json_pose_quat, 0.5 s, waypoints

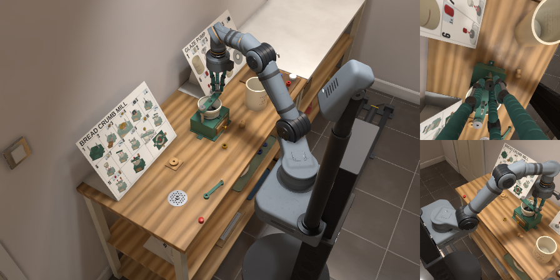R 559 -261 173, 0 0 -100, -53 -85 0, 25. Base. Camera -157 994 1423, 35 -58 -74, -86 -52 0
{"arm": {"position": [0.559, -0.261, 0.173], "rotation": [0.001, 0.961, -0.278, -0.002], "gripper": 0.025}, "base": [0.000, 0.000, 0.000]}

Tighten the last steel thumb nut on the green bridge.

{"arm": {"gripper": 0.036}}
